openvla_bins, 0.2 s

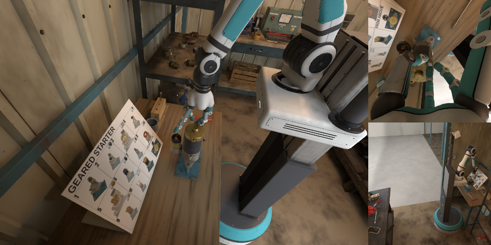R 52 -13 701, -8 71 70, 89 37 -27, 20, tips 0 -18 146, 112 -36 129, 11 14 147, -11 14 147, -113 -37 129. Camera 1498, 8 -71 -70

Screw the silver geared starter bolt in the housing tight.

128 129 129 133 89 89 32 128 128 128 128 128 128 128 128 128 128 128 128 128 128 128
